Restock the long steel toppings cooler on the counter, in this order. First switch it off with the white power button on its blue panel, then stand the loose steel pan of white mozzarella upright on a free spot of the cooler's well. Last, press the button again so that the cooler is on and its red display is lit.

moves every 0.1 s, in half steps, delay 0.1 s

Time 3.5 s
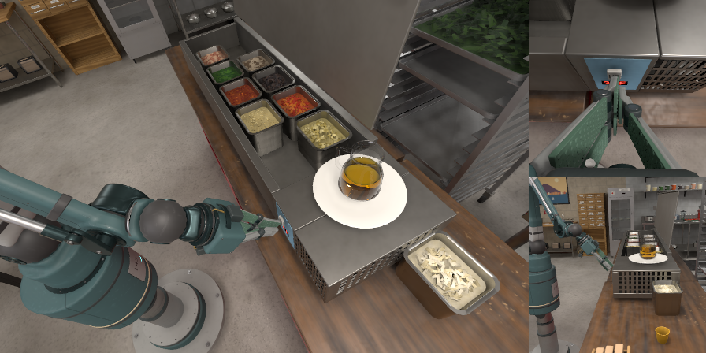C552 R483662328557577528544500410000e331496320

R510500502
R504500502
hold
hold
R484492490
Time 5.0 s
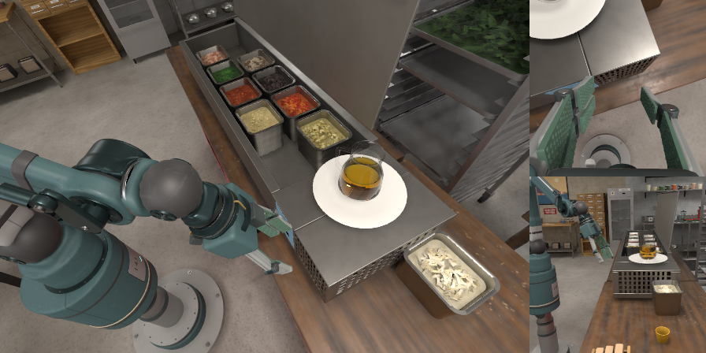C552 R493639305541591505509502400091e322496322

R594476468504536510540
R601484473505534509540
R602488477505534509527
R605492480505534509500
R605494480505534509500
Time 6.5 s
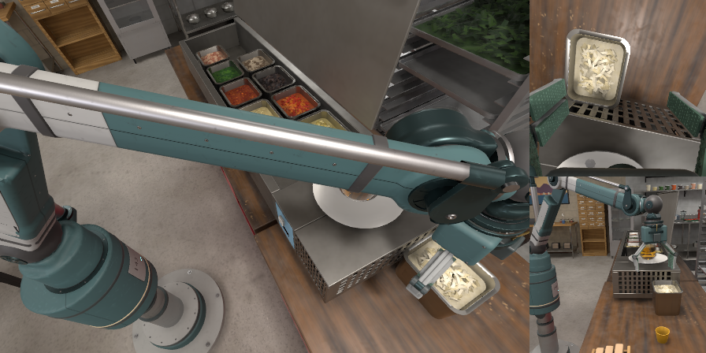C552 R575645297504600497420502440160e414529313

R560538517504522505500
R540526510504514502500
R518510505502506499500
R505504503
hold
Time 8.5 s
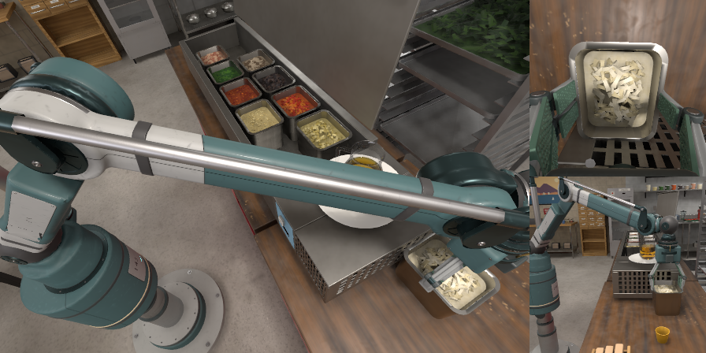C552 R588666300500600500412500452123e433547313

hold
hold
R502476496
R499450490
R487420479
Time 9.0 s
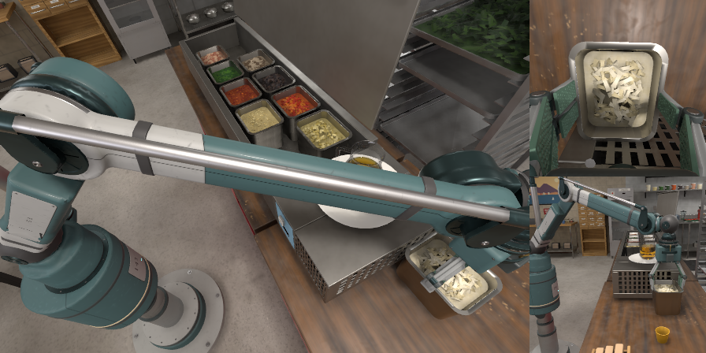C552 R588664299500600499412499452123e433547313

R478396469
R464394462
R453404459
R449412457500502500500
R446412457
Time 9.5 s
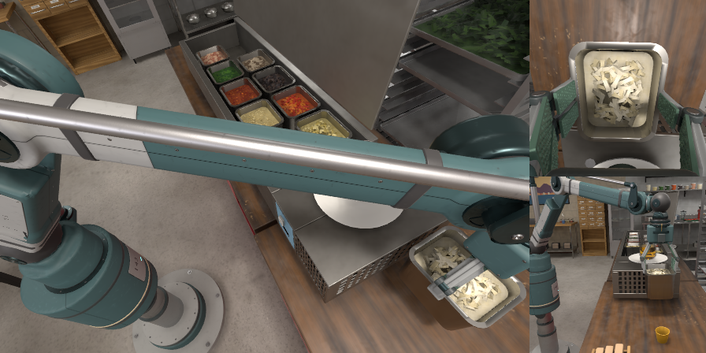C552 R579639289501600500412500452123e422537310

R443412459
R438414469
R430418481
R422424494
R414434511
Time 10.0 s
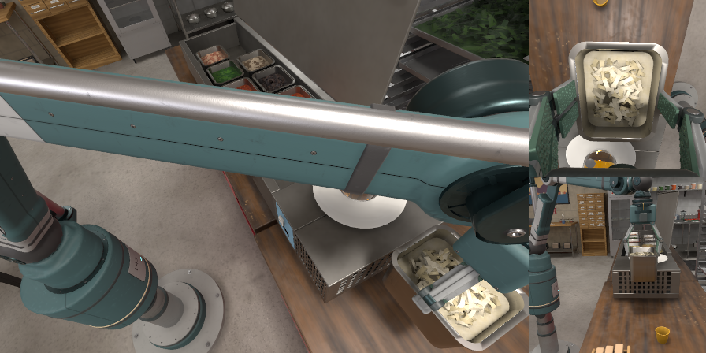C552 R562618281501600500412501453123e405523308

R412446530500502503500
R411458544
R413468555
R414478562
R416484565
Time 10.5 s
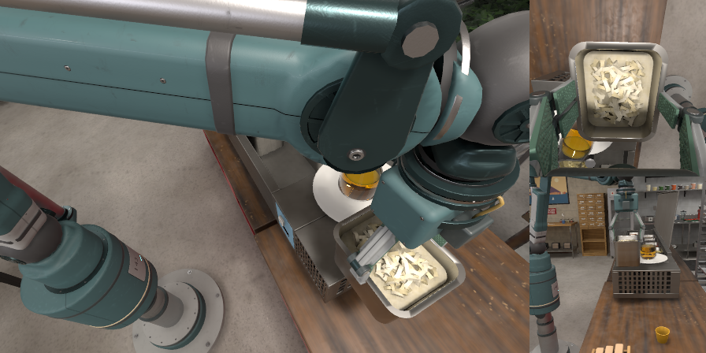C552 R537607291501600499412500453123e381508313

R419486568
R419486568501502502500
R422486571
R424486574
R431490582503500503500
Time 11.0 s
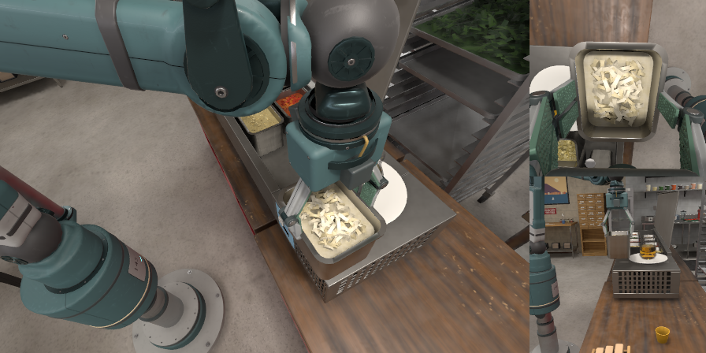C552 R514605310501600499411501454123e357500319

R435492586
R443494590
R450494595
R458496598
R466500601
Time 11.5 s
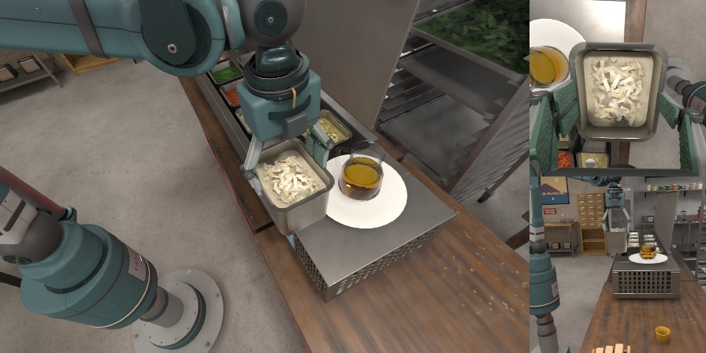C552 R498605334501600499411500454123e341497323

R475502605504502502500
R482502607
R492504606
R499506608
R506508607
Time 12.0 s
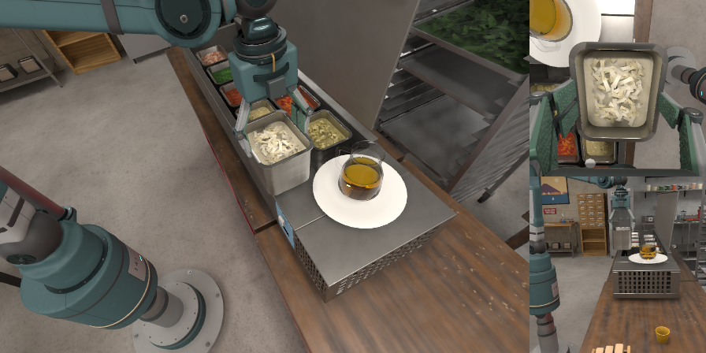C552 R492608363500600499411500455123e338497326

R510508606503500500500
R515508602
R515508593
R513504569
R508500546
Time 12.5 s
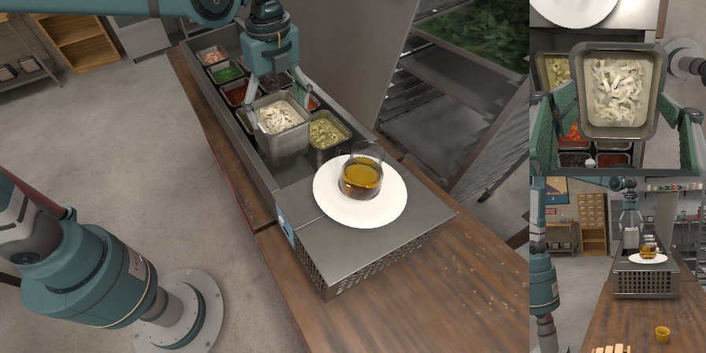C552 R495613390500600499410499456123e348499332

R503494521
R502494509
hold
hold
hold
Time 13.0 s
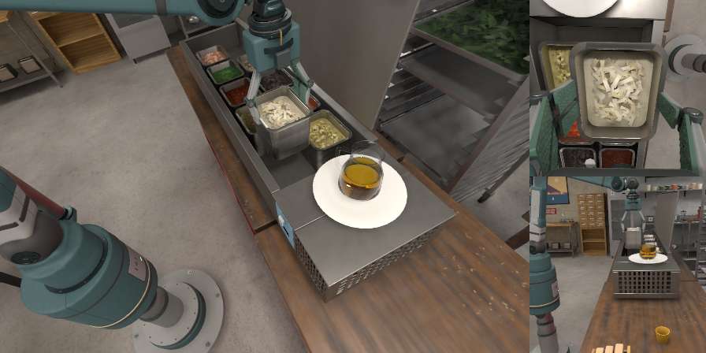C552 R495613394500600500411500455123e350499334

R502514499
R500540497
R500564497
R500574497
R502582499
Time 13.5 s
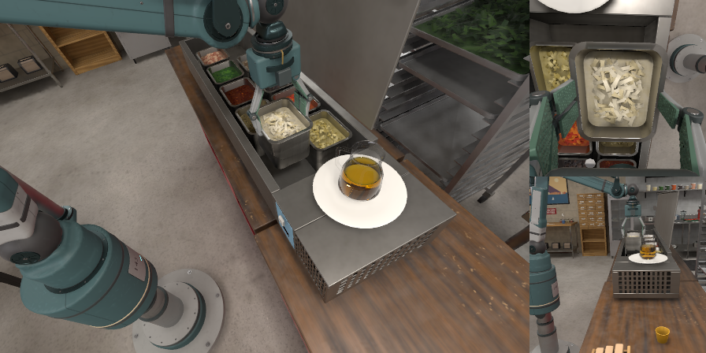C552 R495626393500600500411500455123e353500335

R500580500
R500564500
R500546500
R497530500
R500520500
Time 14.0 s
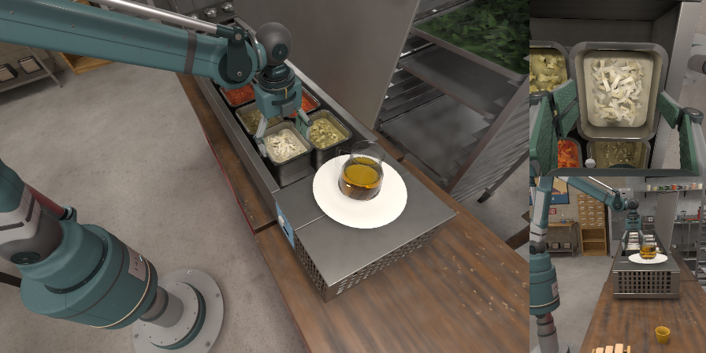C552 R496647393500600500411500455123e362502339

R499514498
R499512498
R498502501
hold
R500498500500502500500
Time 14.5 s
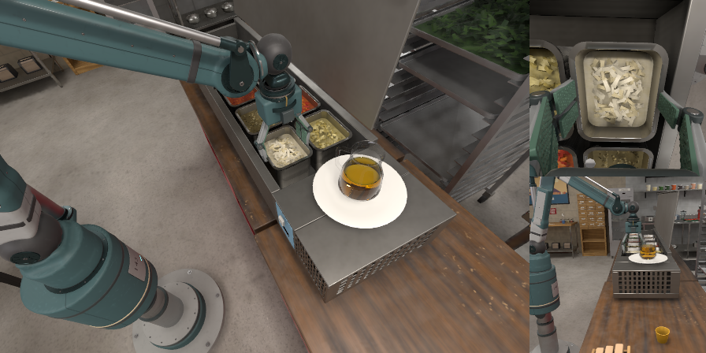C552 R495651393500600500411500455123e364503340

hold
hold
R500504500500500500510
R500504500500500500507
hold
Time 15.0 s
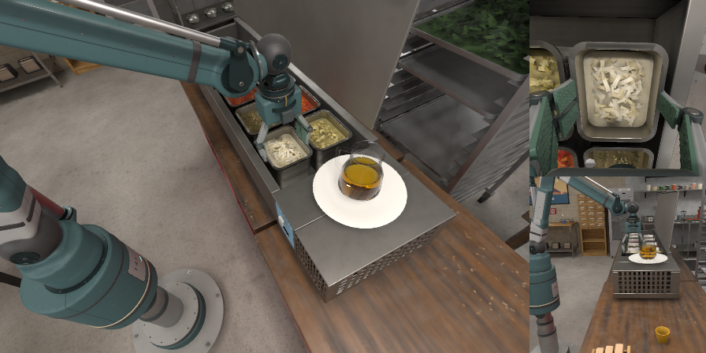C552 R495651393500600500410500456123e365503340

hold
hold
hold
R500496500
R500478500
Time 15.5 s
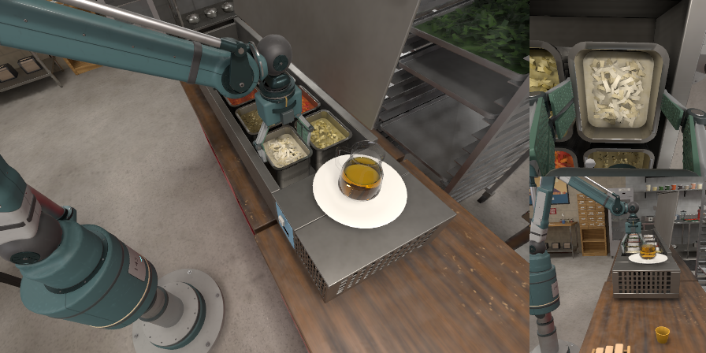C552 R495652393500600500410500456130e365503340

R499454498
R495438491499494498500
R490434480499488496460
R484448466496480490460
R479466455495472486460
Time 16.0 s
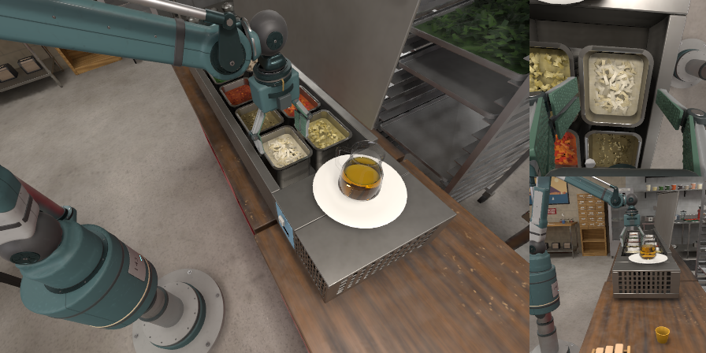C552 R494637390502600499413501450130e357501336

R476478449495470483500
R475484445494470484460
R475490445494468484460
R477498446494468484460
R475506445493470483460
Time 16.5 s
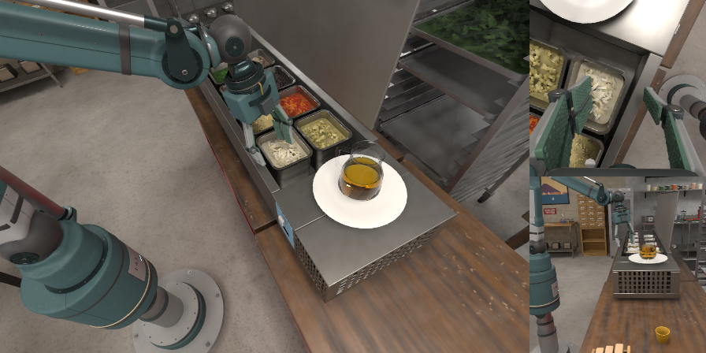C552 R487632375518598499433511426090e337497328

R475512445491470484460
R475512445492470485460
R477512446494470484460
R475514445494468484460
R475514445491470484460
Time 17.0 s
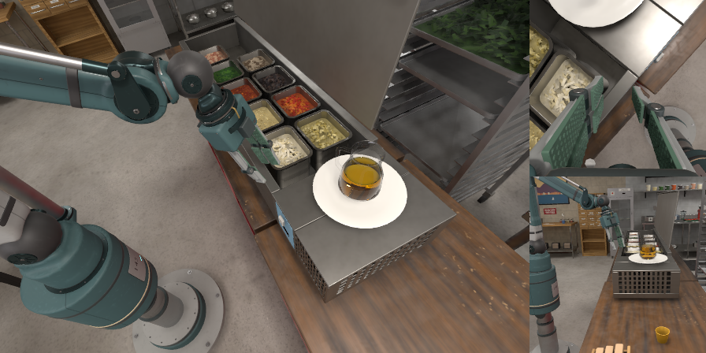C552 R481636360533594502461515409050e319496321

R478514445491470484460
R477516446492470485462
R479520446492470485500
R482524449492470485500
R489528451492470485500
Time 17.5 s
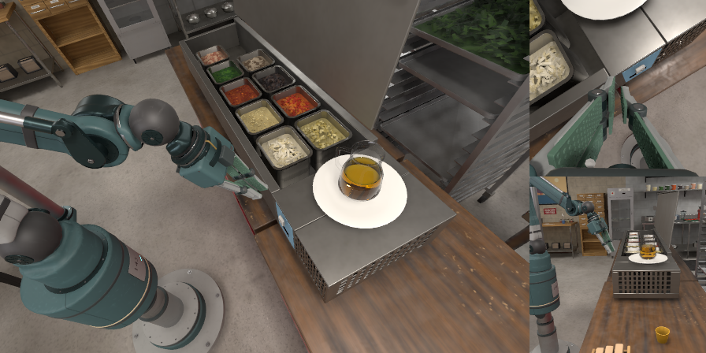C552 R475641345546588509493514401010e304497319

R493532453492470485500
R497536454492470485500
R500540455492470485500
R506544458492470485500
R505544461492470485500
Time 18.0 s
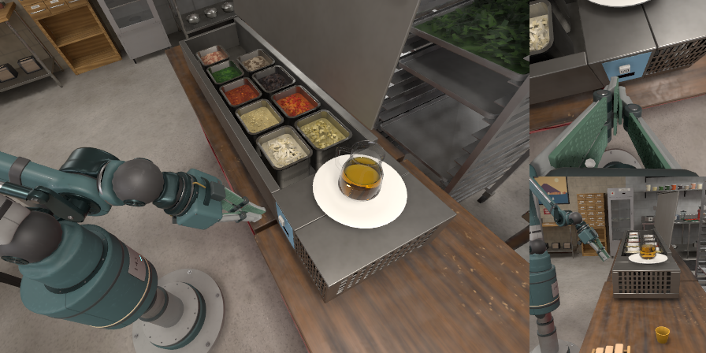C552 R474651332555581521525508404000e305497322

R508542466492472488500
R513538475492478491500
R529532493495488497500
R538522510
R534514515
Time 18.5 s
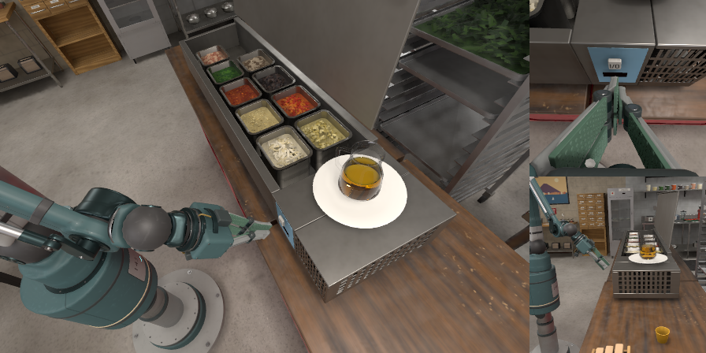C552 R479661326558576529545500410000e325496321

R525506513
R521500511
R518500508
R510500505
hold
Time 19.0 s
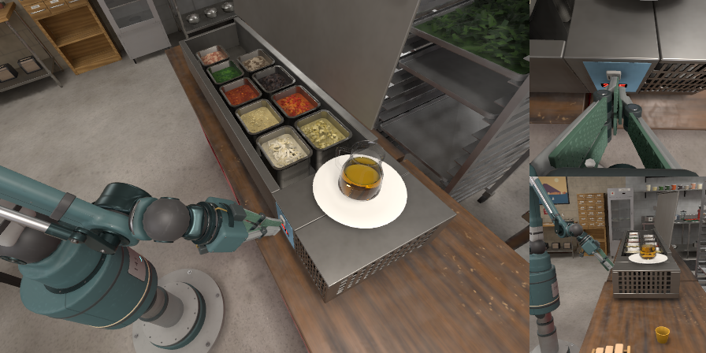C552 R484662329557577528544500410000e333496320

hold
R489496494
R467488484500500500540
R444476472497500503540
R431468467495500507540
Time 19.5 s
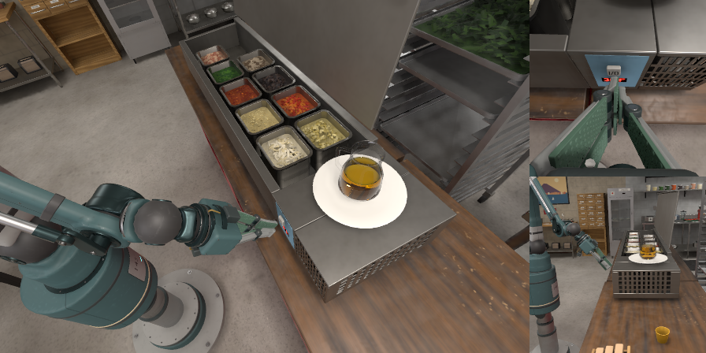C552 R479660326557577528544500410000e328496321

R426458464495500512540
R429452464492500515540
R434452467490500516540
R441456472492502515540
R455466479494502511540
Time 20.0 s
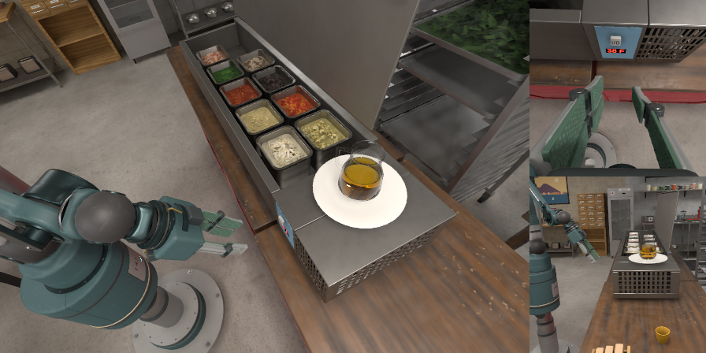C552 R460648317546586523545500411055e299497327

R468478485495500507540
R488490492498500504540
R496498498498500501540
R500502500498500501540
R500500500500500500527
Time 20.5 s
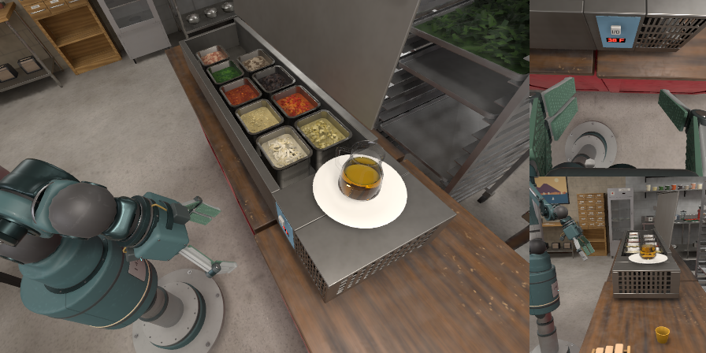C552 R455644314542588521545500411148e289499329

hold
hold
hold
hold
hold
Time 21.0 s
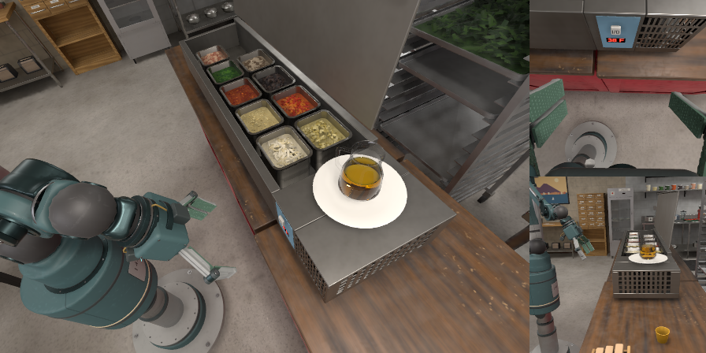C552 R455644314542588521545500411164e289499329

hold
hold
hold
hold
hold
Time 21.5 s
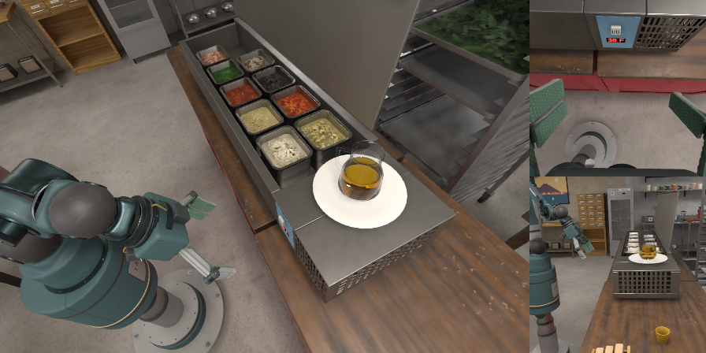C552 R455644314542588521545500410164e289499329

hold
hold
hold
hold
hold
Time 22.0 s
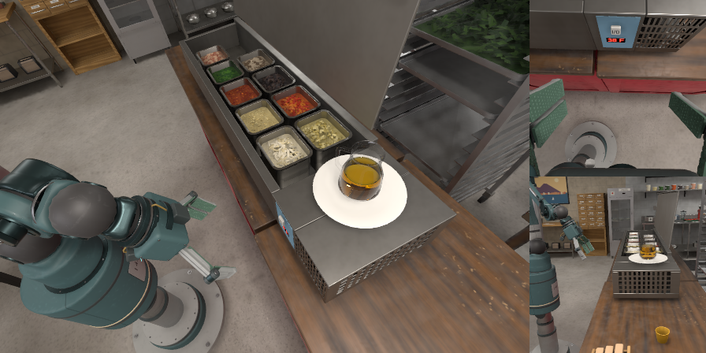C552 R455644314542588521545500410164e289499329

done
